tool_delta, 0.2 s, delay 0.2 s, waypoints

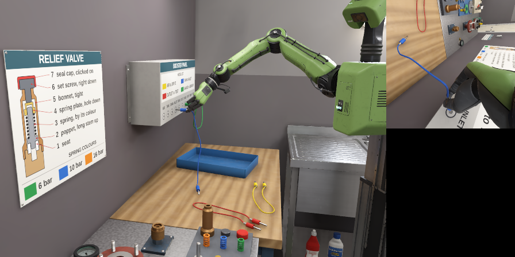R -18 251 1527, -71 62 34, -20 29 -94, 0, tips 16 37 125, 17 57 126, 6 45 65, -10 43 57. Base. Camera 599, 0 22 98, 100 -1 0

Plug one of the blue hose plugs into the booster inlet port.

R498500503502501497500t501508498i501492498m500500499r500500499 B500500500
